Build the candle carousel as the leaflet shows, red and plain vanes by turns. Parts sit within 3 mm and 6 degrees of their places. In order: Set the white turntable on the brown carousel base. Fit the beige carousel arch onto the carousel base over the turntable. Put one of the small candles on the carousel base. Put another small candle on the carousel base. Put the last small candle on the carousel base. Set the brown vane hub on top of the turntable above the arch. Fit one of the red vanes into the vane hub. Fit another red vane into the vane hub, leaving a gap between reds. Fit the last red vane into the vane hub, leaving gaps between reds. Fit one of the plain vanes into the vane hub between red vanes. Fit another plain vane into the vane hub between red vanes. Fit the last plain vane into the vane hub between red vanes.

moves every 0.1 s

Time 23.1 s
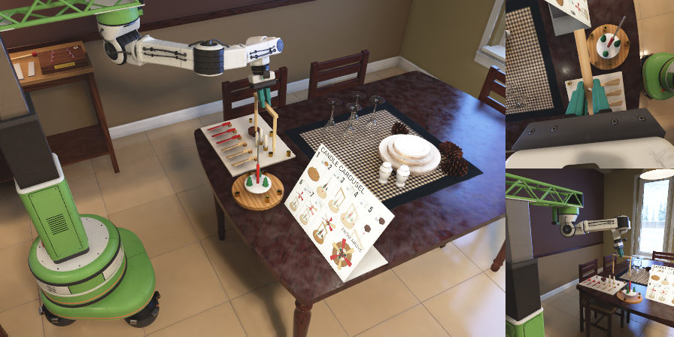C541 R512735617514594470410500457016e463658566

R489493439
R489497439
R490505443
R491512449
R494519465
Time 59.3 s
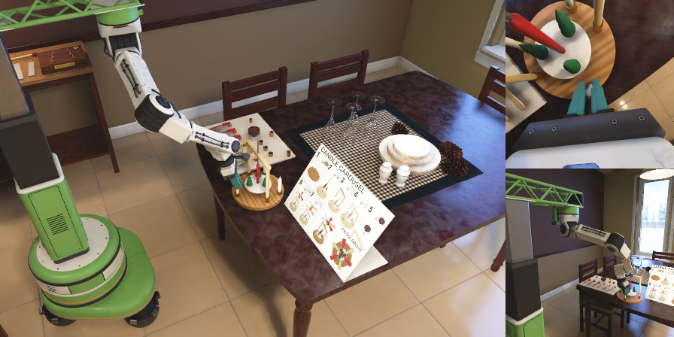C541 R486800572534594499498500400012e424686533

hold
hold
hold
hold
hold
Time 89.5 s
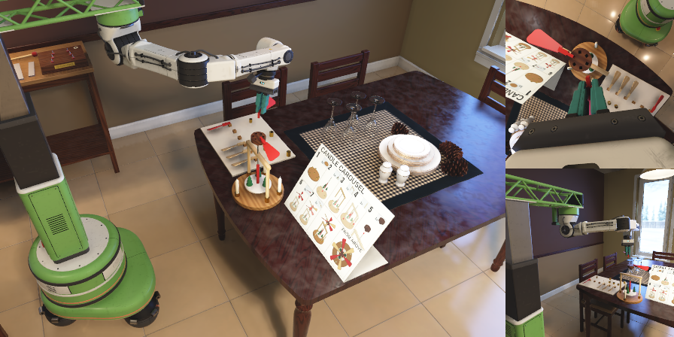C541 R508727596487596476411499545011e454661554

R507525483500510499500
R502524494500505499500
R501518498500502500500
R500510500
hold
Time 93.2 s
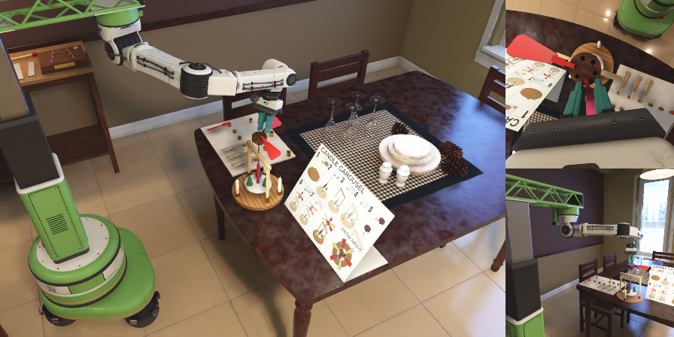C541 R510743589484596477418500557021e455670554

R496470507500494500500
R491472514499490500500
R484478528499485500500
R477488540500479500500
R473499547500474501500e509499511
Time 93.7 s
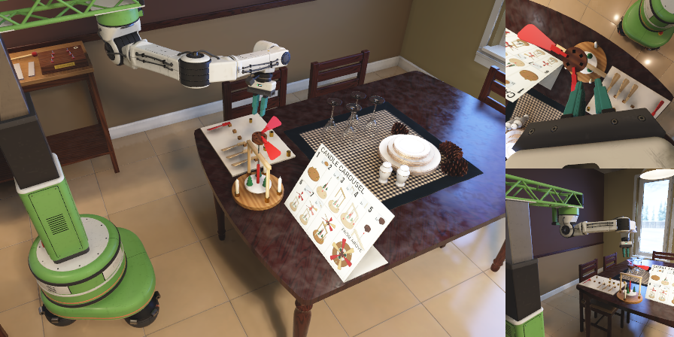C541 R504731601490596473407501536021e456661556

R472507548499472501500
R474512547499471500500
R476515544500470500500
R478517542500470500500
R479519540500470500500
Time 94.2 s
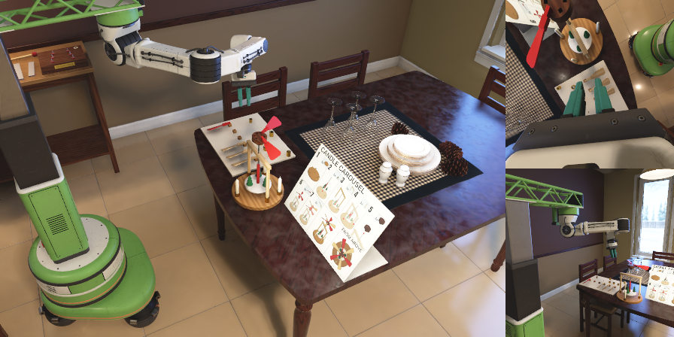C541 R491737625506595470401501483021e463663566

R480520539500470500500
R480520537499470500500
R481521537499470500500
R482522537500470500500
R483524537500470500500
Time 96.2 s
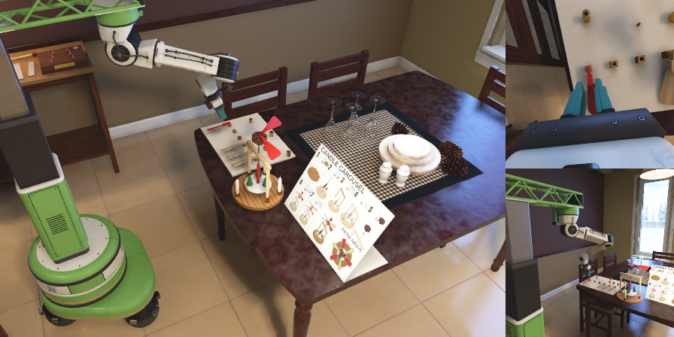C541 R464799696530594514543500410021e474697625

hold
hold
R503507501e499502504
R506515503
R507520503500501500500
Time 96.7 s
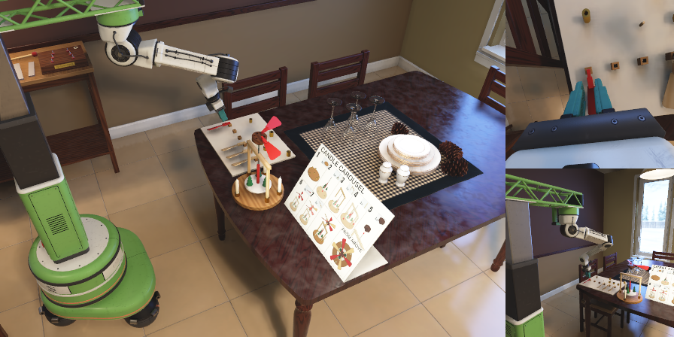C541 R465802696530594514543500410021e473698626

R506520503
R506518503
R505515502
R503508501
hold
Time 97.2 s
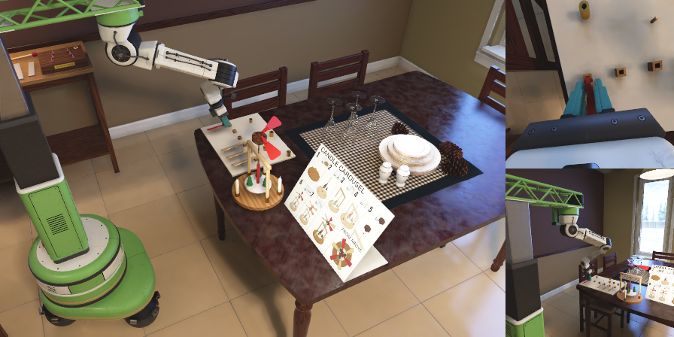C541 R468811697530594514542500409021e471704627

hold
hold
R500500500500500500479
hold
hold
hold
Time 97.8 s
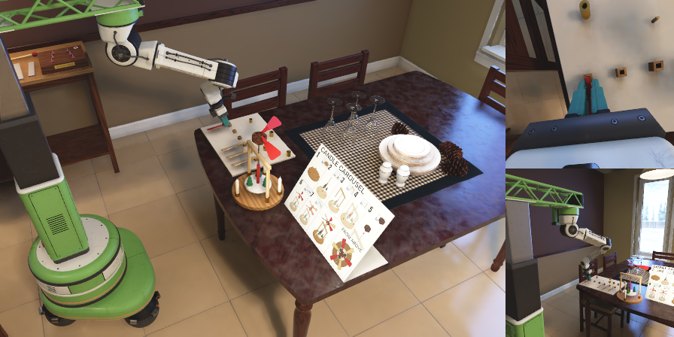C541 R468811697530594514542500409012e471704628

hold
hold
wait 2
R500490500
R500479499
R502469494
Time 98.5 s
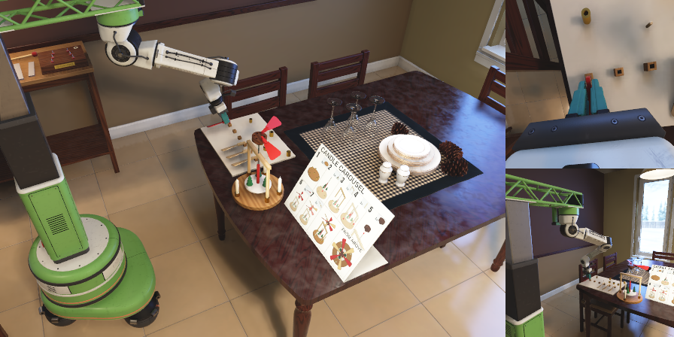C541 R468805697530594514543500410011e472701626

R504463486e511471484
R508459474500502500500e512465473
R512457462499504501500
R514458453499509501500
R514460450499513502500
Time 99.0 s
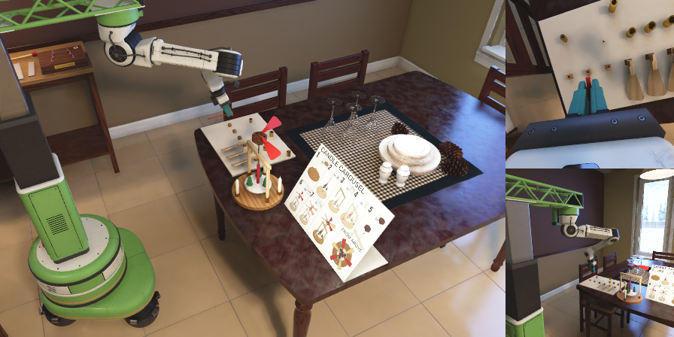C541 R473786682531594512536500407011e477684610

R514462449499515502500
R515463449499516502500e494466451
R515463448499517502500e490465453
R514463448500518502500e485466453
R513464448500516502500e481464454
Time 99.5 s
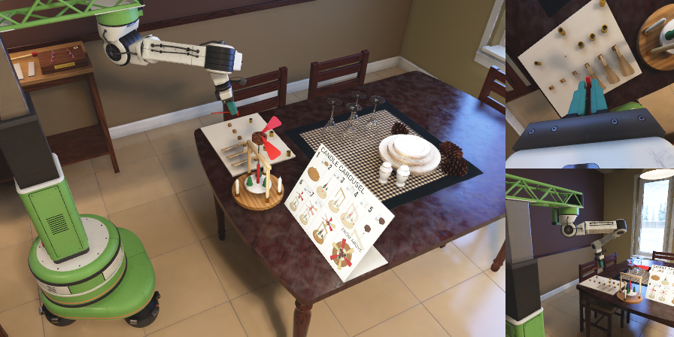C541 R481764652529596502504500400011e472666583

R513464449500513502500e476464454
R514462449500509502500
R514463449500506501500
R513463449
R513464450
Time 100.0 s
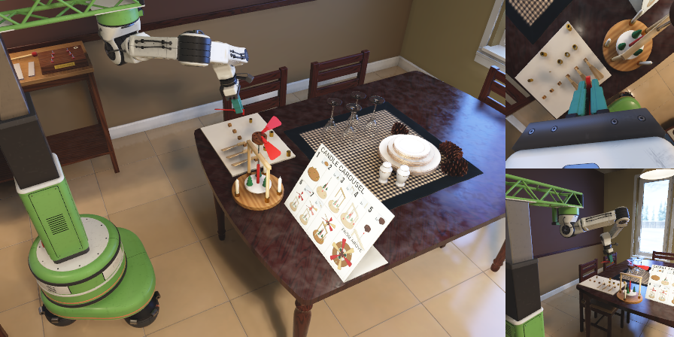C541 R488744624527596498492500400011e456646559

R513465449e454485458
R513466447e452492460
R512470445e451504460
R513475444e454506466
R512488446e463509475
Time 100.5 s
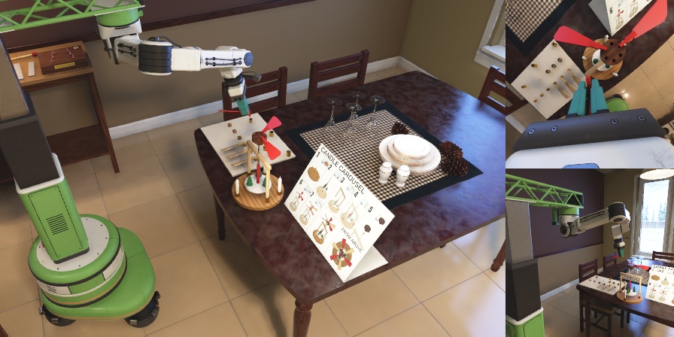C541 R494728596527596498492501400011e430643539

R510500452
R507513466
R504521480
R502522492
R500518498
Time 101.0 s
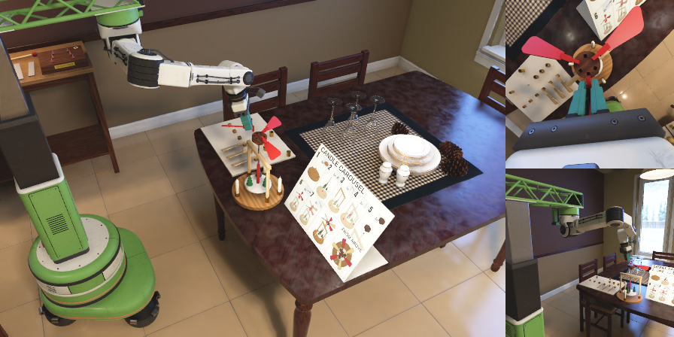C541 R497736583527596498492500400011e423649533

R500510500
hold
hold
hold
R501500501
R502501501
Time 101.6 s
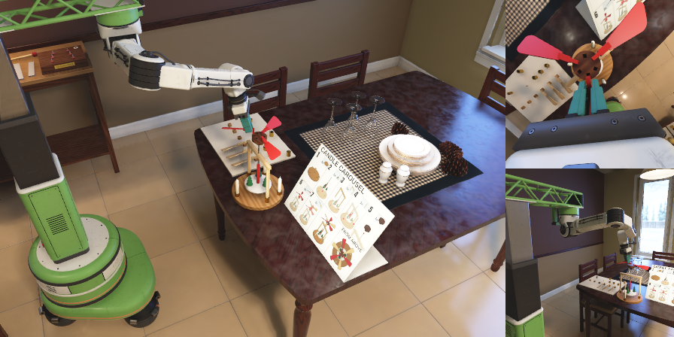C541 R497738583527596498492500400011e424651533

R504503501
R503504501
R501505501
R499506500
R499506500
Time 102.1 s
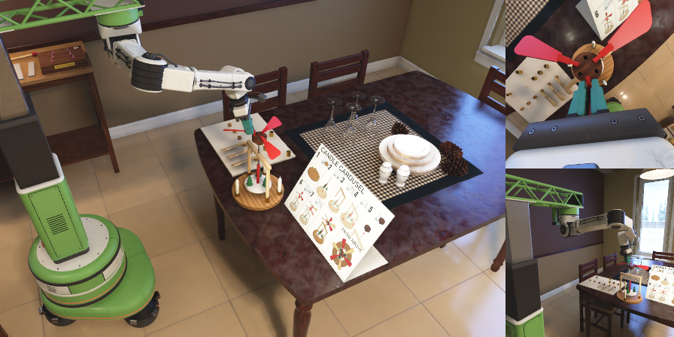C541 R498741583527596498492500400011e425652533

R499505500
R498505500499500499500
R497505500
R497505501500500499500
R498504500500500499500
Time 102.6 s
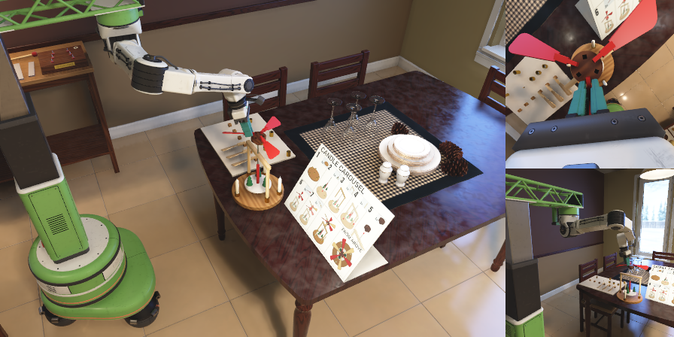C541 R497744583529596498492500400011e425654533

hold
R500500500
hold
hold
R500500500500500500510
hold
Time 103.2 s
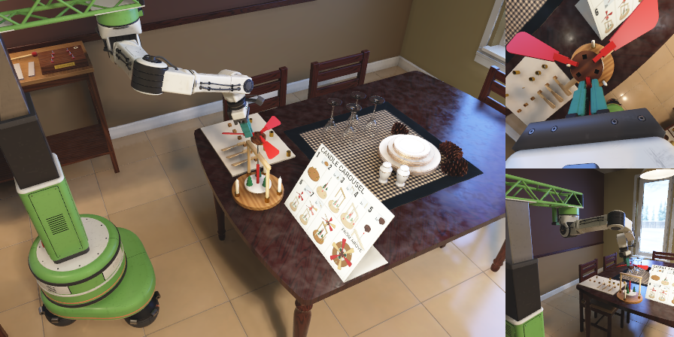C541 R497744583529596497492500400011e425654533

hold
hold
hold
hold
hold
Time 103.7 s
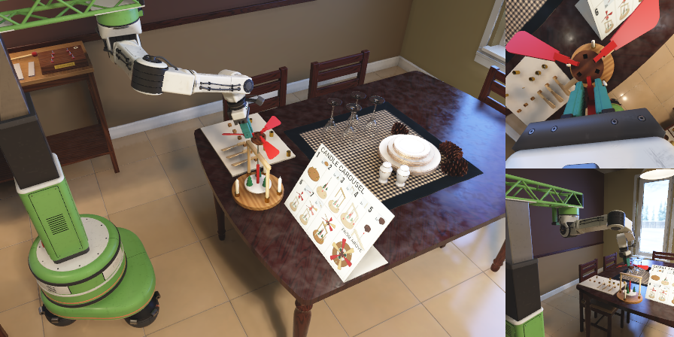C541 R497744583529596497492500400021e425654533

hold
hold
R500488500
R500478502
R499475510500499500500
R497481520500498500500
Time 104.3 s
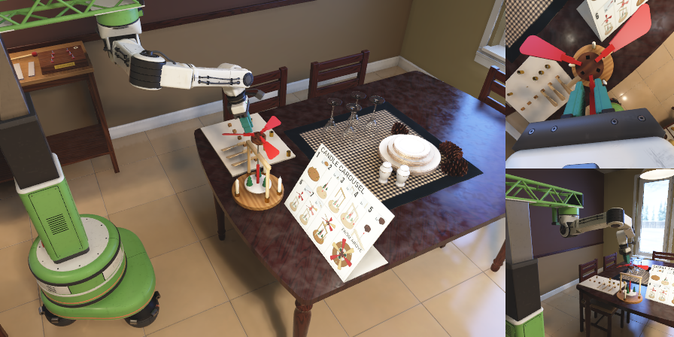C541 R497737585529596498492500400021e424650533

R497494531500496499500
R496510538500493499500
R496528541500490499500
R496541540500488499500
R497550536500486499500
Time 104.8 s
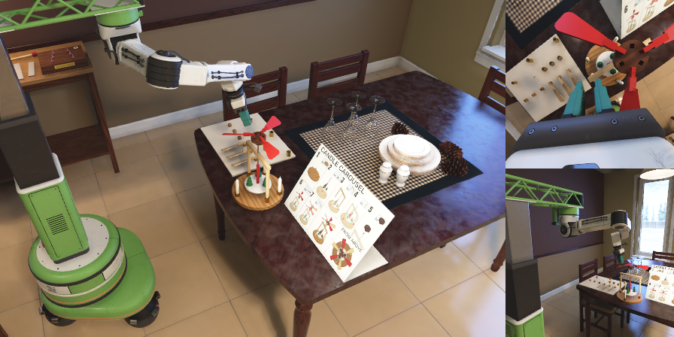C541 R495745604531595502507500400021e437655539

R497553533500485499500
R496555529501485499500
R496556528501485499500
R498556526501486499500
R499556525500488499500
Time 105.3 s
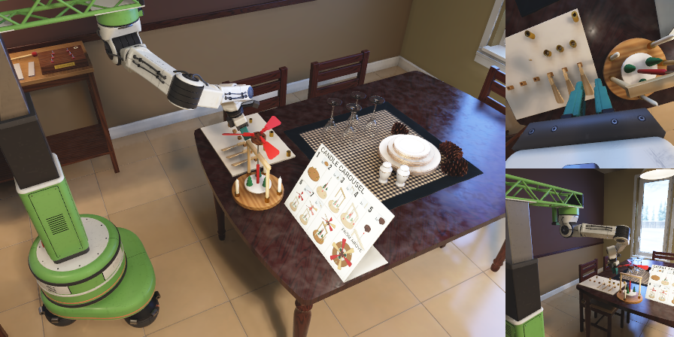C541 R494772618531595510531500405021e448677548

R501553521500491499500
R504549518500493499500
R506538511
R506527506e505517512
R504513502
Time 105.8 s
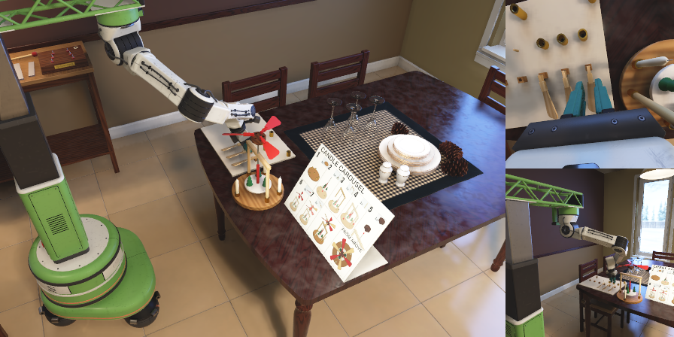C541 R496798628530594514543500410021e453694557

hold
hold
hold
Re505493503
Re512484508
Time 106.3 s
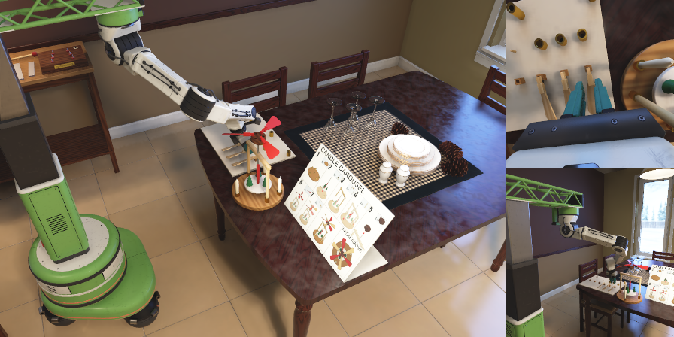C541 R496799628530594514543500410021e454694558

Re516478512
Re517478515
hold
hold
hold
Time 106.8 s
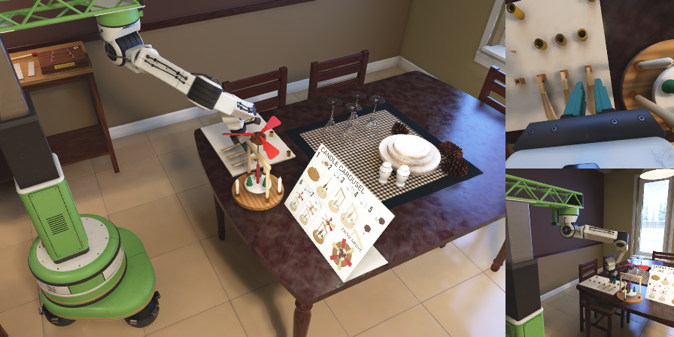C541 R496799628530594514543500410021e460686563

R503507501
R506516503
R506520504e500518507
R506519503e495522503
R506517503e496520504
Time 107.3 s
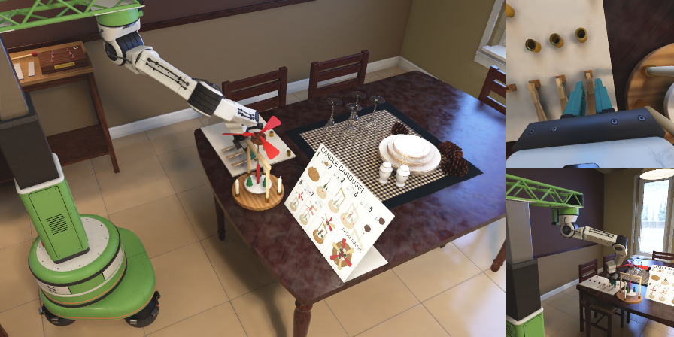C541 R499807629530594514543500410021e460693565

R505515502e499513505
R502509502e500507504
Re499504501
hold
hold
R500500500500500500479
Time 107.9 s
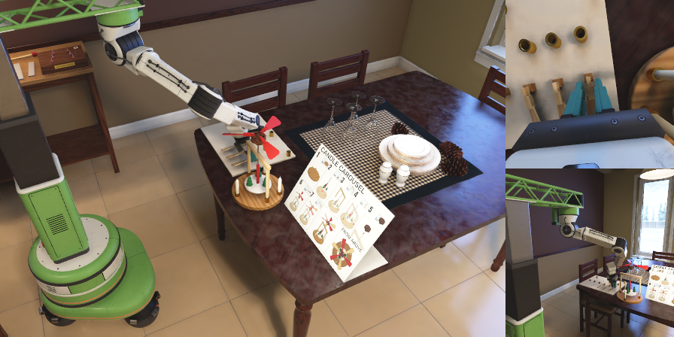C541 R500811630530594514543500410021e459697567

hold
hold
R500499500
hold
hold
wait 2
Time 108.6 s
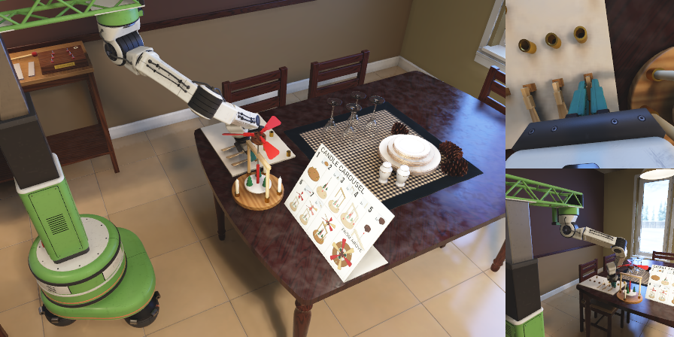C541 R500811630530594514543500410011e459697567

R500490500
R500480500
R500470499500499500500
R499463500500498500500
R498452500500490501500
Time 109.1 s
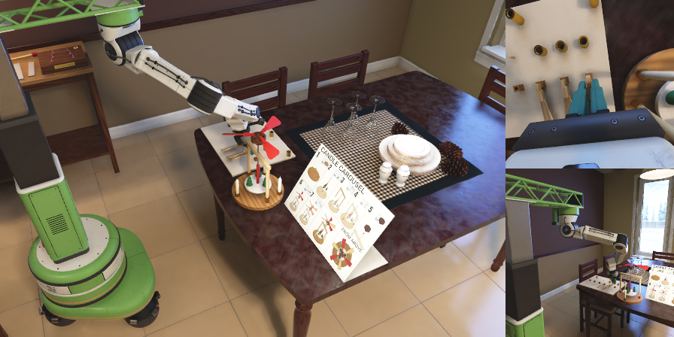C541 R500799630530594514544500410011e460689563

R496445500500481501500e504443492
R496443500500475501500e497446487
R494446499500471501500
R494450498500469501500e483470479
R495454498500469501500e481480478
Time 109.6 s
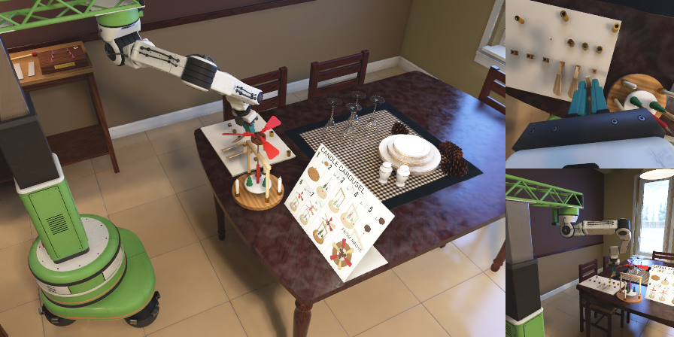C541 R498771629520595525579500438011e457664556

R495457496500469501500e482489481
R496459495500469500500
R497461493500469500500
R498463490500469501500
R501465487499469501500
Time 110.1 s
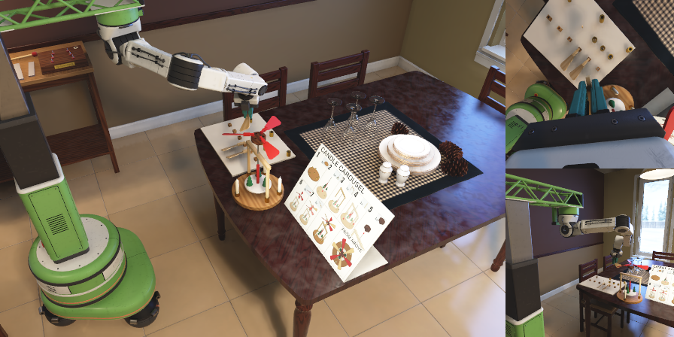C541 R496751627505595531599500484011e448659548

R504467485499469500500
R507469482499469500500
R509471478500469500500
R511474475500469500500
R513477473499469499500
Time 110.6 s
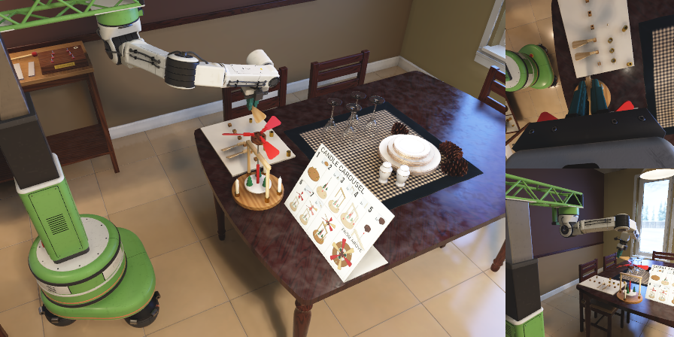C541 R499734617488595528592500540011e447657547

R515479472499469499500
R516479469499469500500
R517481466499469500500
R517483463499469499500
R517489460499471499500
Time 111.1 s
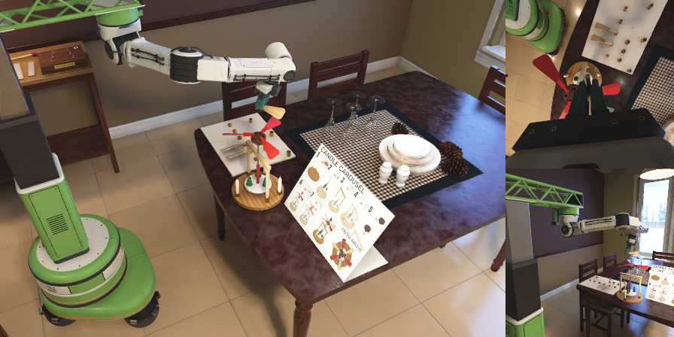C541 R508723598475596515552500586011e450655550

R517496460499473499500
R513510466500476499500
R509523474500480499500
R505530485499484499500
R502531494499488499500
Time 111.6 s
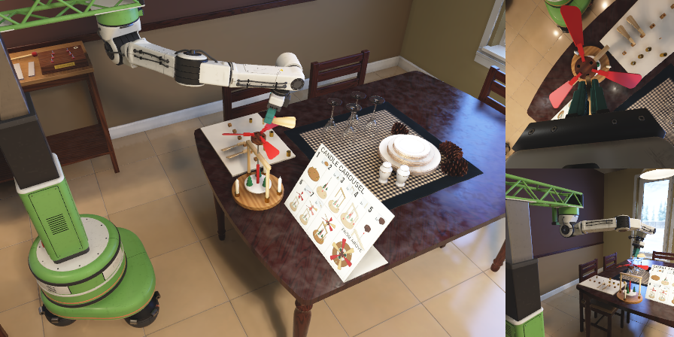C541 R514729582473596504514500599011e453660553

R500526498
R500519499500498500500
R500509500
hold
R500500500
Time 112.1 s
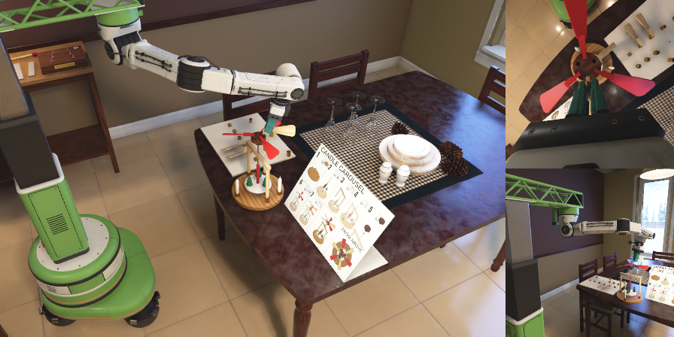C541 R514738582473596502508500600011e454664553

hold
hold
R499502500
R499504499
R500505499
R500505499
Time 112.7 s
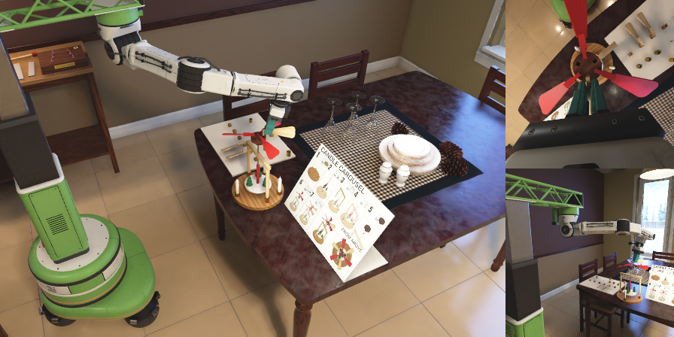C541 R514740581473596502508500600011e454665553

R500506500
R500506500
R500505500500500501500
R500505500
R500506501500500501500
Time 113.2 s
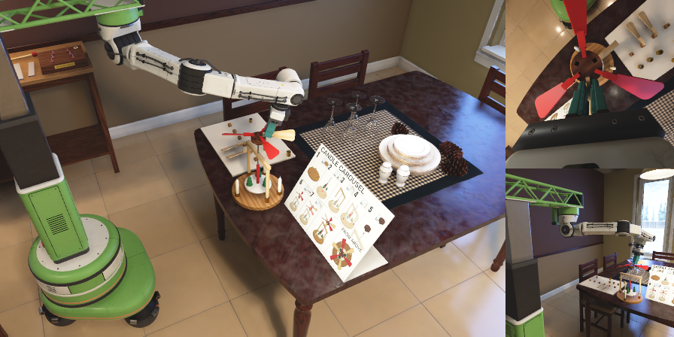C541 R514742581472596502508500600011e455667554

R500506501500500502500
hold
R500501499
R499500499
hold
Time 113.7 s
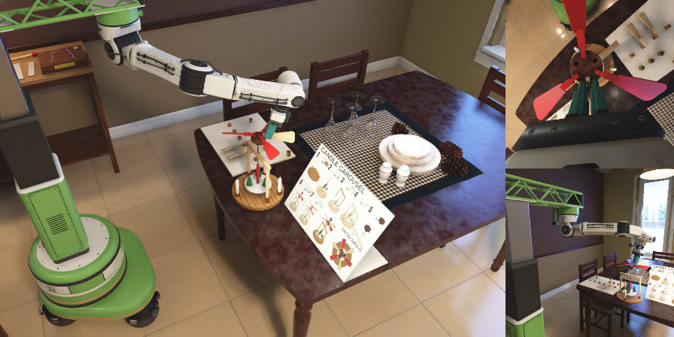C541 R514744581470595502508500600011e455668555

hold
R500500500500500500510
hold
hold
hold
hold
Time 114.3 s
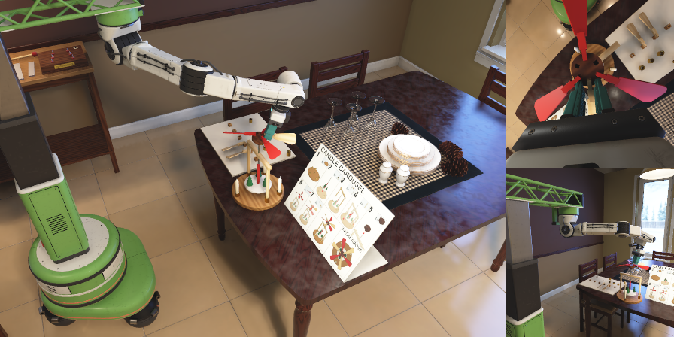C541 R514744581470595502508500600021e456668555

hold
R500488500
R499476502500502500500
R495468509500509500500
R489470518500516500500
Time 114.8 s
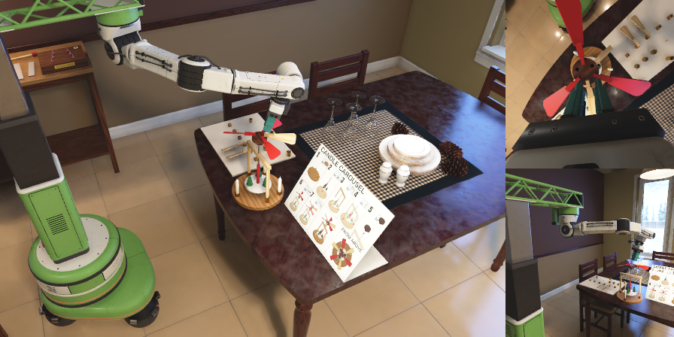C541 R513736583470595504513500599021e454664554

R482478528500522500500e489483490
R477488536501527500500
R476500538501530501500
R479510536501531501500
R481517534501531501500
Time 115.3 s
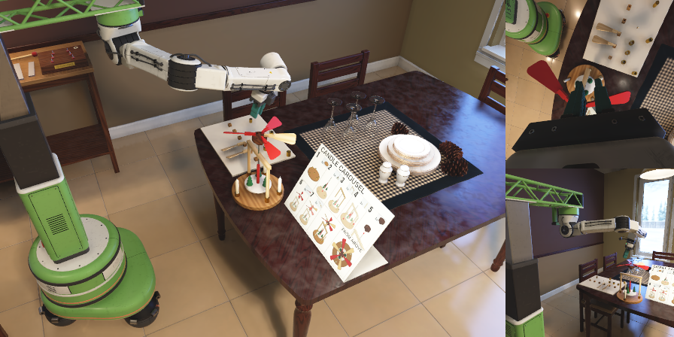C541 R502733602476595519563500578021e448660548

R483520531501531500500
R485522527500531500500
R487523525500531500500
R489524523501531500500
R490525522501531500500
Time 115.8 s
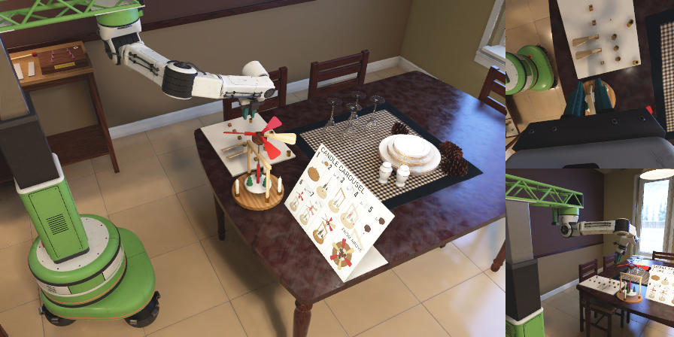C541 R495745616490595529595500532021e444664544

R491526521501531500500
R492526520501531500500e504501504
R492527518501531500500
R493528518500531500500
R494530518500531500500
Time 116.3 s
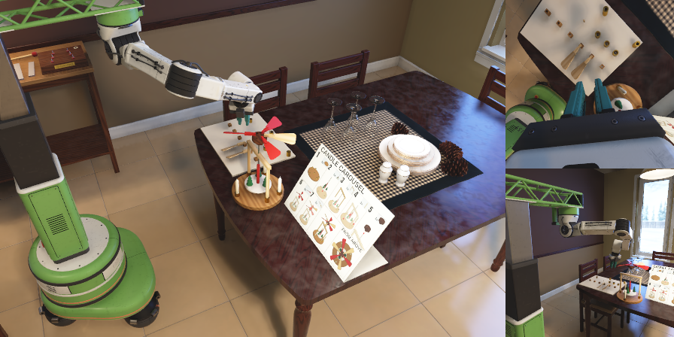C541 R491760627508595531597500476021e447665546

R494531518501531500500e515511514
R494533517501532500500
R495534517500532500500
R496537517500532500500e509545514
R497541517500531499500e502560511
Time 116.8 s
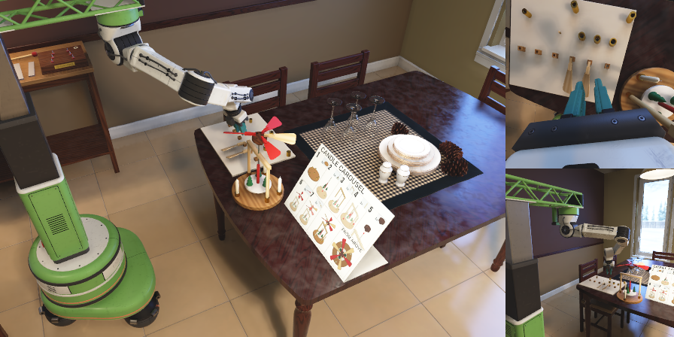C541 R488780636523595523569501428021e455677554

R500545515500530499500
R502546514500526499500
R504538510500517500500
R505526505
R504513502499502500500
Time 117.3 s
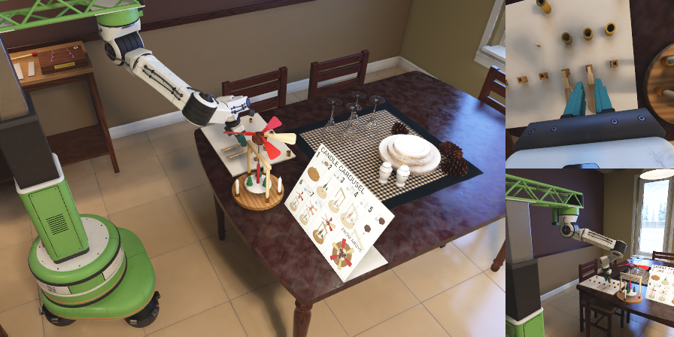C541 R490799641529595515544500410021e455701563

hold
hold
hold
R503508500
R506516502
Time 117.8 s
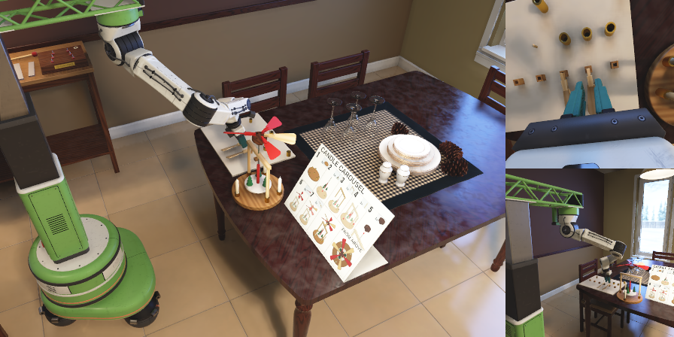C541 R491801642529595514543500410021e455703564

R507520503
R507519503
R506518502
R504515502
R502509501
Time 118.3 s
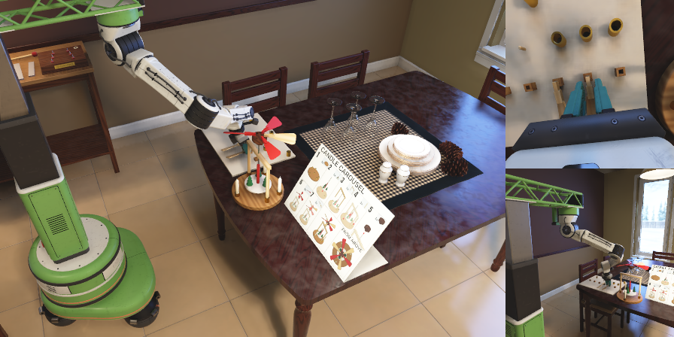C541 R494811643529595514543500410021e455709569

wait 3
R500499500500500500479
hold
hold
R500500500
hold
